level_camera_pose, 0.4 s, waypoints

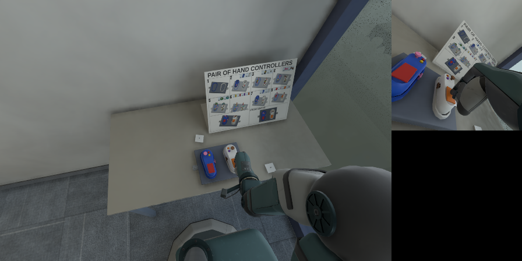R 172 696 246, 2 93 36, 7 -36 93, 0, tips 21 44 80, 17 47 124, 6 44 74. Base. Head 77 60. Camera 762, 0 87 50, 100 0 0
R543674312502593536507464593000t500500500i500500500m500500500 B500500500 E500500

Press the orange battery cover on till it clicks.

R543674311502594534507466594000i500501501
